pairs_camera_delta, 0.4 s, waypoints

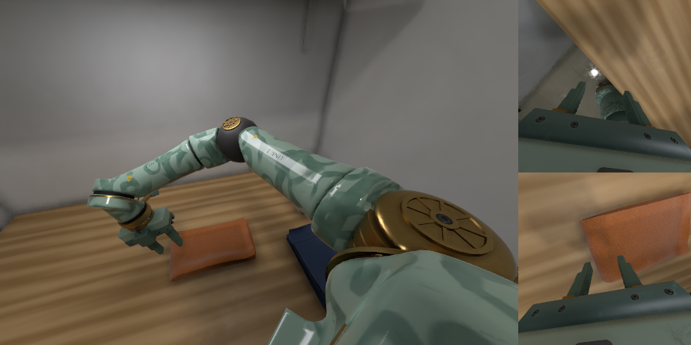R -251 204 525, 26 74 62, 93 -37 6, 46. L -421 358 150, -7 77 63, 59 -48 65, 67. Base. Head -54 36. Camera 1318, 0 -81 -58

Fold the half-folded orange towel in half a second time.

R: position x=-6 y=+8 z=+3 rotation rx=-0.1 ry=+0.1 rz=-0.3 | L: position x=+0 y=+0 z=+0 | base forward=+0 left=+0 turn_left=+0.0
